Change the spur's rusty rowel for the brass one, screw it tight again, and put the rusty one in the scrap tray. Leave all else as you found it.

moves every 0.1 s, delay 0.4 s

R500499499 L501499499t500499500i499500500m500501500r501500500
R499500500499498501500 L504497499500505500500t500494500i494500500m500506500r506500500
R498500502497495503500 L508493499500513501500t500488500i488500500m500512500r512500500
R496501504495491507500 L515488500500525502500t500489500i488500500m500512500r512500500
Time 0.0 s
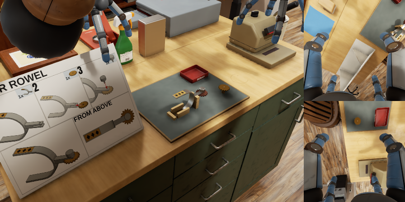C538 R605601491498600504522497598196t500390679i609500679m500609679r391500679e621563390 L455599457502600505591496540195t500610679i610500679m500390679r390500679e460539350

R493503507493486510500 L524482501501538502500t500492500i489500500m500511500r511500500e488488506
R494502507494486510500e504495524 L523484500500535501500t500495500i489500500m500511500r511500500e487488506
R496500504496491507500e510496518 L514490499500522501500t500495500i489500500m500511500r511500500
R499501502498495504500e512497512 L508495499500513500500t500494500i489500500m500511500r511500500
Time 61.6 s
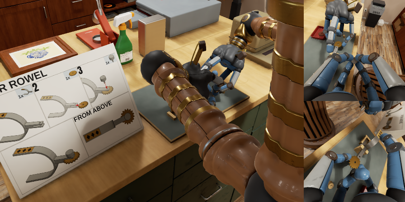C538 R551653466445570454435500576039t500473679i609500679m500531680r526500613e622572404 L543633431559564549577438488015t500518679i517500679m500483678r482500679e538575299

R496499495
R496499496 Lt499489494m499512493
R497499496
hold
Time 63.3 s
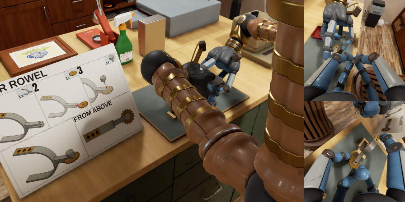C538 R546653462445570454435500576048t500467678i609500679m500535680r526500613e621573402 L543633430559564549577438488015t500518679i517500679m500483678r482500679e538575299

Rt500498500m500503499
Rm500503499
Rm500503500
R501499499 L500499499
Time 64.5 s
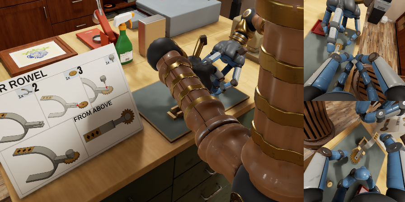C538 R552648467445570454436499577065t500458679i609500679m500542679r526500613e622573402 L544632435553573543580441502015t500518679i517500679m500483678r482500679e535576303

R532480527 L503501523483485510500
R533479528 L502502523483483511500
R533478529 L502503523484483512500
R532479528 L502503522487484511500e483477562
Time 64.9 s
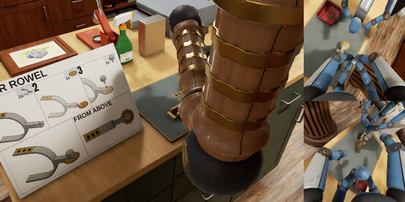C538 R567638480445570454436499577065t500458679i609500679m500542679r526500613e627570410 L544633446533590527583458537015t500518679i517500679m500483678r482500679e522577320

R529482525499499499500 L502502519490486510500
R520486517 L501502512493490508500
R512490510 L501501506496494505500
R505494502 L500501501
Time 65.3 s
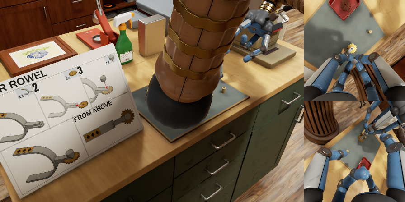C538 R580631492445570454436499577065t500458679i609500679m500542679r526500613e631566421 L545636455514598511577483562015t500518679i517500679m500483678r482500679e509571346

R501497498501500500500 L499502499
L499502498
L499501498
L500501499
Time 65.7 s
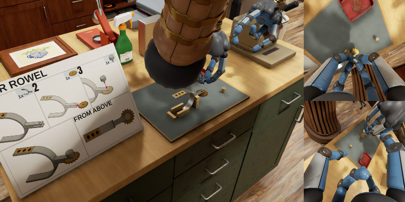C538 R591625501445569453435500576065t500458679i609500679m500542679r526500613e635560430 L545637462500600500566501575015t500518679i517500679m500483678r482500679e508563363

hold
R500499499
hold
hold
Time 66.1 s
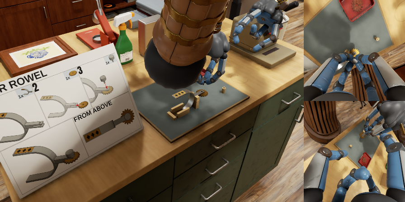C538 R591624501445570453435500576065t500458679i609500679m500542679r526500613e635560430 L545638462500600500567500575015t500518679i517500679m500483678r482500679e508563364

hold
hold
L499503498500494500500
L499507498500489500500
L499512498500490500500
